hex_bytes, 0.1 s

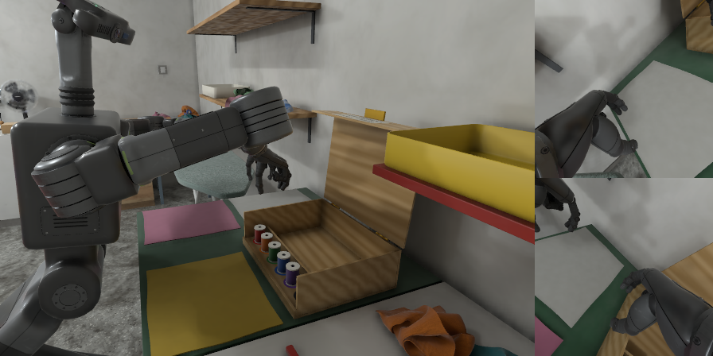R 10 356 960, -1 100 0, 85 1 53, 58, tips 15 10 124, 24 83 126, 7 84 125, -10 40 66, -21 39 60. L -30 400 1202, 2 100 -6, -99 1 -14, 58, tips 15 -10 125, 24 -83 125, 6 -84 125, -10 -40 66, -22 -39 60. Base. Camera 492, 0 32 95, 100 1 0

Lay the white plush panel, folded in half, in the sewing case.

8778C485B7EC8257DC6418008008008008008008008008008008008008008008007ED7B8827800800800635800800800800800800800800800800800800800800800800800800
